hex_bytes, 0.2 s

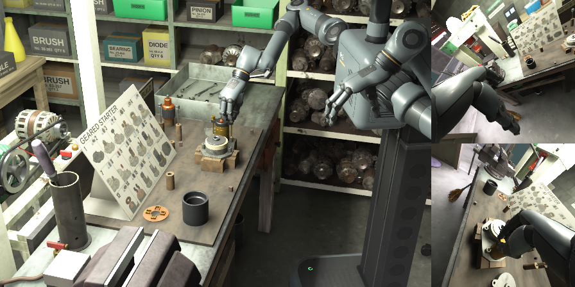R 55 885 1744, -2 100 -3, -66 -4 -75, 5, tips 15 37 123, 24 57 124, 6 59 125, -13 42 56. L 330 599 1193, 0 100 -1, 100 0 8, 96, tips 17 13 122, 29 -106 123, 6 -107 125, -18 -107 121. Base. Camera 1848, 0 49 87, 100 1 0

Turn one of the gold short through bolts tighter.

80B8117F67FF7BBC85FFF8168088038008008008007EA8047FE80C801800800800800800800000800800800800800800800800800800800800800800800
